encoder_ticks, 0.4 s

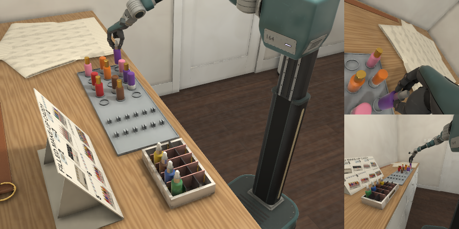R joints 89 104 -113 82 59 -41 59, 324 -720 136, -1 0 -100, 50 -87 0, 13, tips 15 33 124, 24 61 125, 6 62 125, -10 40 61, -21 39 56. Torso joints 818. Base. Camera 1141 661 913, -52 -61 -60, -77 64 2
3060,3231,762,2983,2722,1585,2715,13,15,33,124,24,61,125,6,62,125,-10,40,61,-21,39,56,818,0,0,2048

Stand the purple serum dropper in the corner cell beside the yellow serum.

3069,3272,905,3145,2688,1391,2744,0,16,47,119,23,55,123,6,55,122,-10,40,58,-21,39,53,818,0,0,2048
